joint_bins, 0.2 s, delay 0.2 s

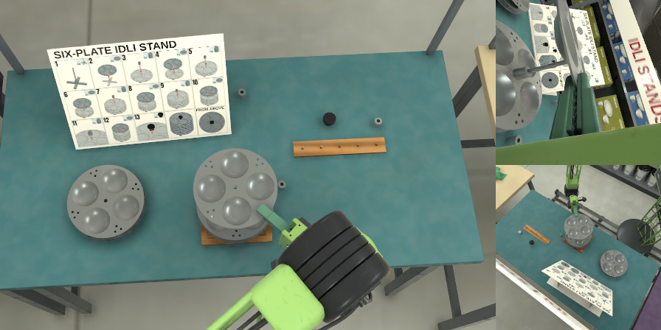R joints 0 66 106 80 92 -83, 773 243 192, -18 98 2, 0 -2 100, 2. Torso joints 873. Base. Camera 502 -48 1497, 23 27 -93, 79 -62 1

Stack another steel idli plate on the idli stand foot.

128 129 127 128 128 127 0 128 128 128 128
